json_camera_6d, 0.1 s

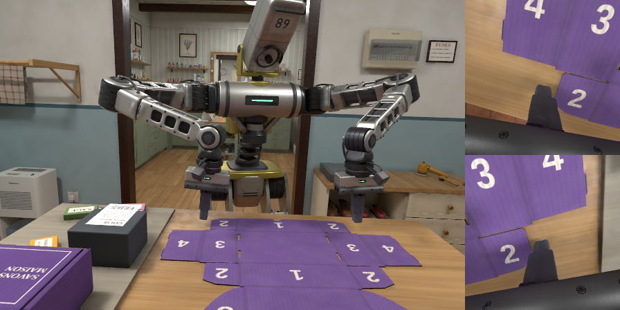R -75 156 810, -12 97 21, -99 -11 -4, 0. L 330 165 815, 6 98 21, -100 5 1, 0. Base. Camera 355, 3 -98 -21
{"right": {"position": [-0.075, 0.156, 0.810], "rotation": [0.011, 0.210, -0.978, -0.993, -0.112, -0.035], "gripper": 0.000}, "left": {"position": [0.330, 0.165, 0.815], "rotation": [0.002, 0.213, -0.977, -0.998, 0.054, 0.010], "gripper": 0.000}, "base": [0.000, 0.000, 0.000]}

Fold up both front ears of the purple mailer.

{"right": {"position": [-0.075, 0.155, 0.809], "rotation": [0.011, 0.209, -0.978, -0.993, -0.111, -0.035], "gripper": 0.000}, "left": {"position": [0.330, 0.167, 0.814], "rotation": [0.004, 0.205, -0.979, -0.999, 0.053, 0.007], "gripper": 0.000}, "base": [0.000, 0.000, 0.000]}
